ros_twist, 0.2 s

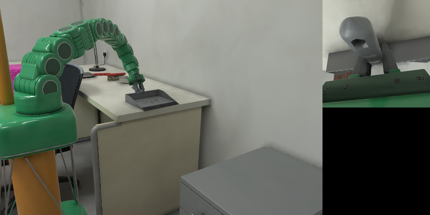R 681 323 780, 3 -58 -81, 100 4 0, 26. Camera -97 -1087 1188, 53 80 -30, 84 -55 1

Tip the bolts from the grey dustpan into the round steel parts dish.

twist: {linear: {x: 0.001, y: 0.000, z: 0.020}, angular: {x: -0.03, y: -0.02, z: 0.00}}
gripper: {position: 0.000}
